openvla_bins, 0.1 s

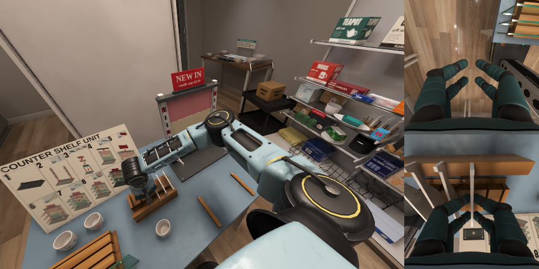R -247 248 594, -16 61 78, -80 38 -46, 0, tips 19 -6 130, 19 7 131, -19 7 131, -19 -6 130. L -481 494 37, 0 77 64, 76 -42 49, 12, tips 19 15 131, 19 -14 131, -19 -14 131, -19 14 131. Base. Head -40 40. Camera 1386, 0 -77 -64

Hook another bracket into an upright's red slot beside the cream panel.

129 116 119 128 128 128 1 128 128 128 128 128 128 128 128 128 128 128 128 128 128 128 128 128 128 29 128 128 128 128 128 128 128 128 128 128 128 128 128 128 128 128 128
